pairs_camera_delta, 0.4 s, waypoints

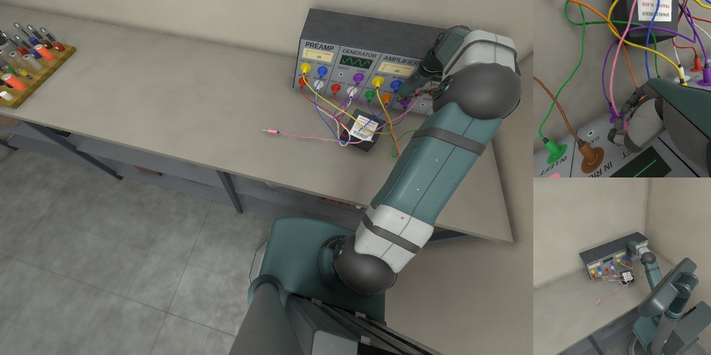R 561 -307 755, 70 7 71, -71 21 67, 6, tips 20 32 106, 18 62 108, 7 44 70. Base. Camera 1520, 0 -41 -91

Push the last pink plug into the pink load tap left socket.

position x=-11 y=+3 z=-14 rotation rx=+0.0 ry=+0.0 rz=-0.3 grip=+7 thumb thumb_x=-2 thumb_y=-5 thumb_z=+1 index index_x=-1 index_y=+4 index_z=+0 middle middle_x=-1 middle_y=-1 middle_z=+5
